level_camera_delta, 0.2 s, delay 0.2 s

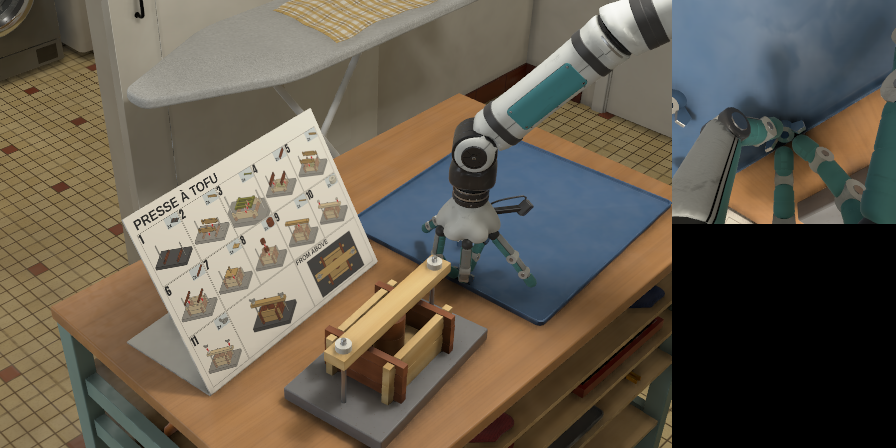R 214 1057 1328, 0 100 0, -68 0 -73, 16, tips 0 -15 145, 112 -36 130, 9 13 146, -10 14 145, -112 -37 130. Base. Camera 1086, 0 59 81, 100 1 0

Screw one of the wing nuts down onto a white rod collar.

R505500505500500500501t500499501i501500499m501501501r500500501l498499499 B500500500
